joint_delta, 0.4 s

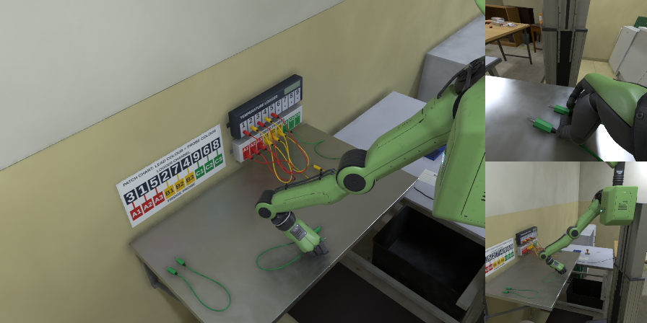R joints 37 -6 23 -105 -132, 383 -135 -4, -25 -39 -89, -84 55 -1, 9, tips 18 30 106, 18 64 107, 7 44 74, -10 40 66. Torso joints 938. Base. Camera 207 654 1030, 35 -68 -65, -92 -39 -8

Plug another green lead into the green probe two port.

R497501504499498493t500505500i501496500m500500499r500499500 B500500500
